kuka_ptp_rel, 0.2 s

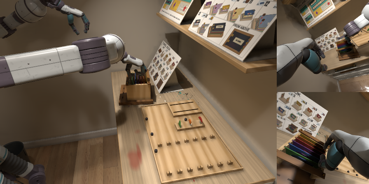R joints 107 8 -107 76 55 -78 103, 837 106 186, 5 0 -100, 91 -42 4, 13, tips 24 34 133, 26 82 135, 9 54 93. L joints 74 81 -35 124 75 -76 34, 588 393 464, 11 -1 -99, -99 11 -11, 30, tips 21 -33 153, 30 -83 155, 6 -83 155. Torso joints 530. Base. Camera 408 -855 746, 34 77 -54, 90 -44 -5

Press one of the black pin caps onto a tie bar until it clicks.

R: PTP_REL {A1 -0.39, A2 4.22, A3 -0.74, A4 0.42, A5 -1.03, A6 3.81, A7 -3.34}
R: GRIP(12.1)
R: SET_thumb({thumb_x -0.1, thumb_y 1.1, thumb_z 0.0})
L: PTP_REL {A1 -0.13, A2 0.04, A3 -0.08, A4 -0.05, A5 -0.02, A6 0.13, A7 -0.04}
L: GRIP(29.8)
